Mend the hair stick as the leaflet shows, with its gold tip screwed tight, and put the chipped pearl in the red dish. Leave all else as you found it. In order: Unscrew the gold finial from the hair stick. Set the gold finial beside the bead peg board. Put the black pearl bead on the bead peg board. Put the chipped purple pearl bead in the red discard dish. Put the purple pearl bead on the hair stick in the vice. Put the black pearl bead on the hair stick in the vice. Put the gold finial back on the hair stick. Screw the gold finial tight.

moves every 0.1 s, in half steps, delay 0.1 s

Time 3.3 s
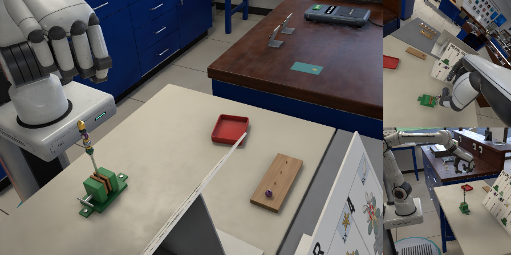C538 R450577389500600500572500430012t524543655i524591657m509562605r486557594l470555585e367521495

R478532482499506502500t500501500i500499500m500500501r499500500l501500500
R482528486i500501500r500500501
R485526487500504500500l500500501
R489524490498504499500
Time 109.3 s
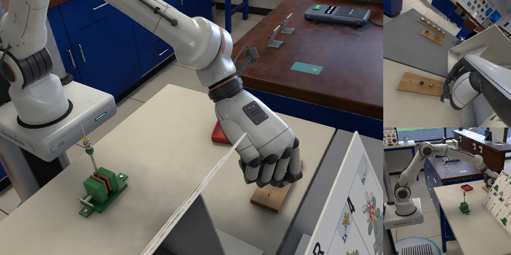C538 R529627374503600496564495423000t525551655i526580657m509563592r486560582l469559574e419534453

R452424537t500504498
R443426544i500496498m500501500r500500499
R438430549t500505498i500495498m500501498r500501498l501500499
R432436547i501495497m500501497r500501497l500501498
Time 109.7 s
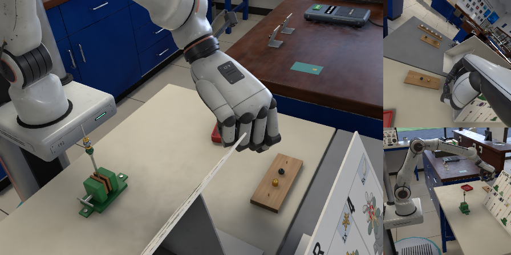C538 R520613382504600496564495423000t524551655i526580657m509563593r486560583l469558575e409528459

R423438542t501506497i501494497m500500497
R415444533m500500498r500501498
R408452524t501507497l500500499
R403462512
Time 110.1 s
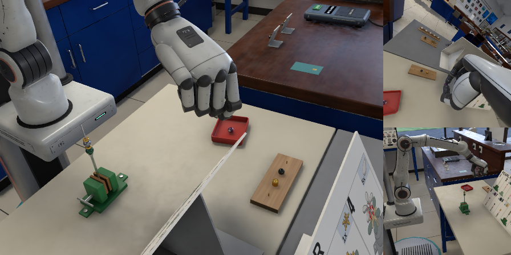C538 R503601390504600496564494424000t525551655i526579657m509564590r486561580l469559573e392521470

R398466504
R397472493
R395478486
R396484483
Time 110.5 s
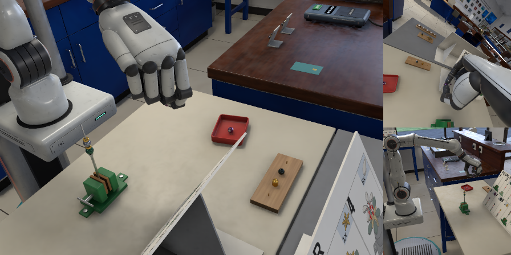C538 R481594391504600496564494424000t525551655i526580657m509564590r486561580l468559572e376519480

R396488478
R400490478
R403494476
R413498478
